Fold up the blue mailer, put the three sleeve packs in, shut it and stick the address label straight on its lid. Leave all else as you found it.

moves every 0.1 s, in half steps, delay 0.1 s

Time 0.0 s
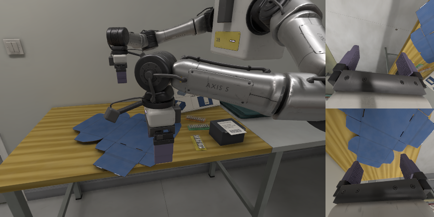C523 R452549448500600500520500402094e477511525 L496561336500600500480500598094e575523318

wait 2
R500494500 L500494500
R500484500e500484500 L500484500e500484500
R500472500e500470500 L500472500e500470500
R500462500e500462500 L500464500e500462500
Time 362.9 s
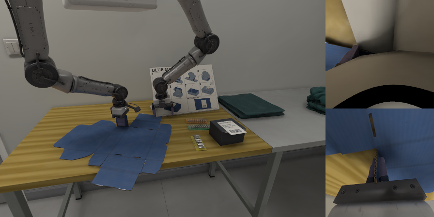C523 R444613458501600500482500402002e387530411 L499612489510599510599490501094e554512493

hold
R451522469490504519500
hold
hold
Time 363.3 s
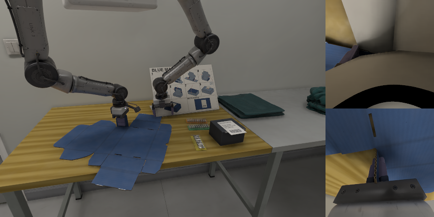C523 R444613458501600500482500402002e387530411 L499612489510599510599489501094e554512493

hold
L540510517
L540510517501496502500
hold
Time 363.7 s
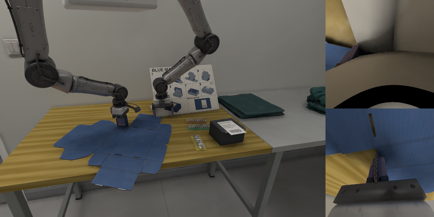C523 R444613458501600500482500402002e387530411 L499612489510599510599489502094e554512493

L540508517
hold
hold
hold
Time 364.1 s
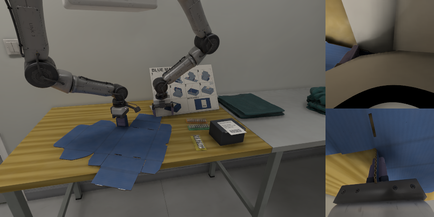C523 R444613458501600500482500402002e387530411 L499612489510599510599490502094e555512493

hold
hold
hold
hold
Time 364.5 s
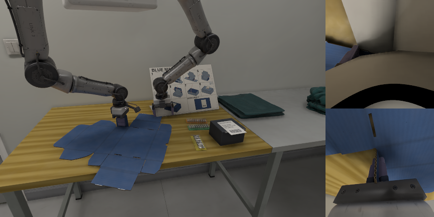C523 R444613458501600500481501402002e387530411 L499612489510599510599490502094e555511493

hold
hold
hold
L541508519500498500500
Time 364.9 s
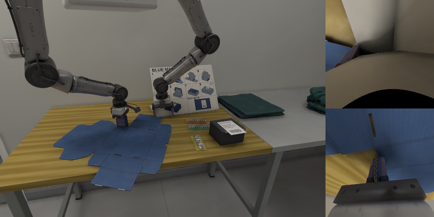C523 R444613458500600500481500402002e387530411 L499612489509599511599490503094e555511493

hold
hold
hold
hold
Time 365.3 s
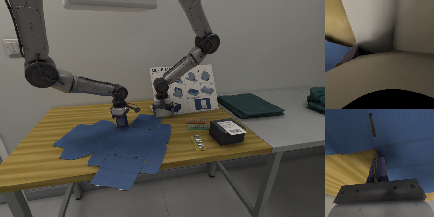C523 R444613458501600500481501402002e387530411 L499612488509599511599490504094e555511493

R451520469487502517500
hold
hold
hold
hold
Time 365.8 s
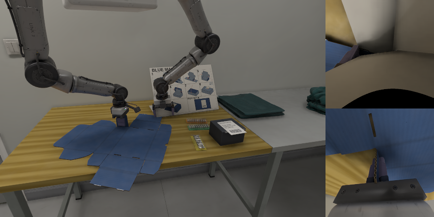C523 R444613458501600500480500402002e387530411 L499612488509599511599490504094e555511493

hold
L538510522
hold
hold
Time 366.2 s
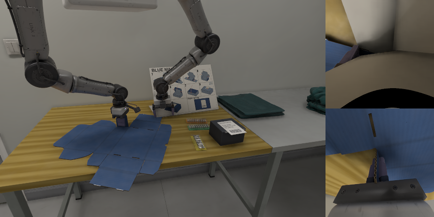C523 R444613458500600500480500402002e387530411 L499612488509599511599490505094e555511493

hold
hold
hold
hold
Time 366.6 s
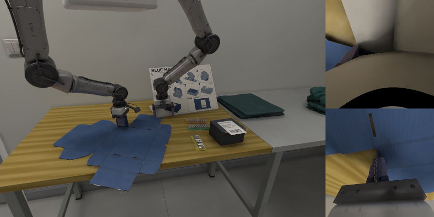C523 R443613458501600500480500402002e387530411 L499612488509599511599490505094e555512493

hold
hold
hold
hold
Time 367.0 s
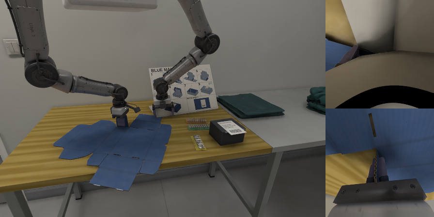C523 R443613458500600500480500402002e387530411 L499612488509599511599491505094e555512493

L540508524500502500500
hold
hold
hold
